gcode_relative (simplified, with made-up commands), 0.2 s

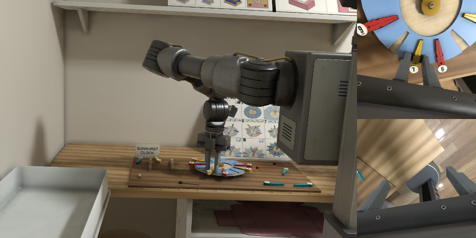R 403 -284 258, 0 0 -100, -50 -87 0, 110. L 438 305 49, 0 0 -100, -50 -86 0, 23. Camera -963 526 488, 98 -6 -19, -6 -100 5

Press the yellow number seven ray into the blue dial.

G4 P0
